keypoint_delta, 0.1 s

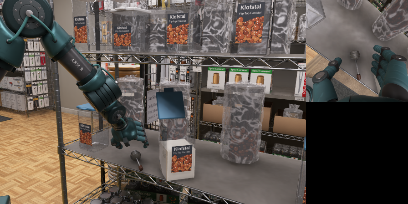R -84 373 958, 20 71 67, 94 -33 6, 80, tips 0 -50 145, 35 48 147, 12 48 147, -12 48 147, -35 48 147. Camera 471, 0 21 98, 100 -1 0

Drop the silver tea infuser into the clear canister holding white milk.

R500512506513498499490506497t500507500i500493500m500493500r500493500l500493500
